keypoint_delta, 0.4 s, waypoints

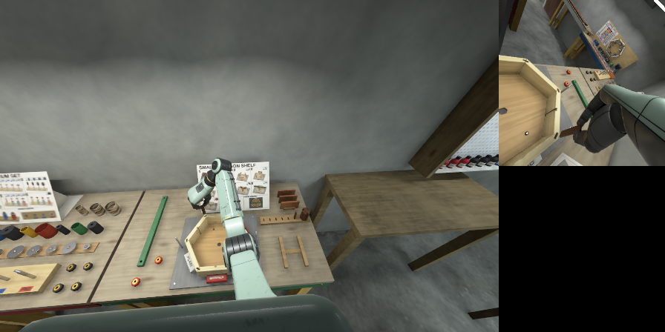R -241 710 490, -11 98 17, -86 -1 -51, 1, tips 19 42 148, 21 69 150, 8 54 76, -13 51 68. Base. Head 86 42. Camera 902, 0 67 74, 100 0 0

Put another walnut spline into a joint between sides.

R500526503499500494506500499t503516495i503483493m500499500r500500500 B500500500 E500500
